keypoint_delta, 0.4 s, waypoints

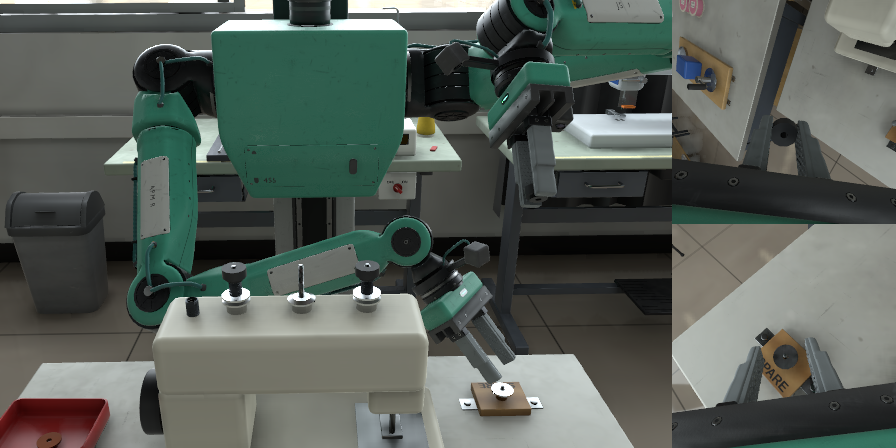R 220 510 712, 58 71 -40, -57 0 -82, 43. L 210 222 614, 1 74 -67, -15 66 74, 23. Base. Camera 576, 0 39 92, 100 0 0

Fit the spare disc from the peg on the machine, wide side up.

R508529497 L500500500502493492498507508 B500500500
